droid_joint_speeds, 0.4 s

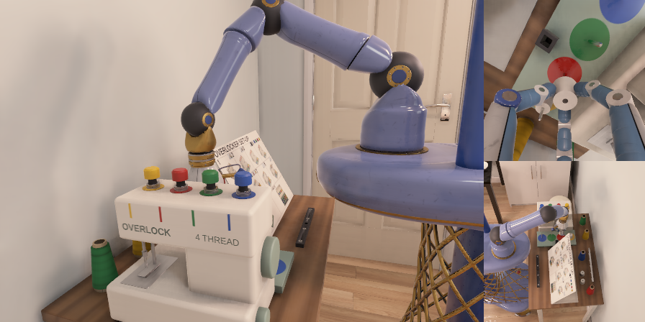R joints 0 56 36 103 -50 40 -29, 467 205 108, -2 -2 -100, -8 100 -1, 27, tips 0 -21 146, 19 11 146, -18 11 146. Torso joints 594. Base. Camera 161 794 414, 33 -92 -23, -94 -33 -4

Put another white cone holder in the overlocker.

[-0.03, 0.05, -0.04, -0.03, -0.03, -0.04, 0.01, 0.92, 0.000, 0.000, 0.000, 0.000, 0.000, 0.000, 0.000, 0.000, 0.000, 0.001, 0.000, 0.000, 0.000]
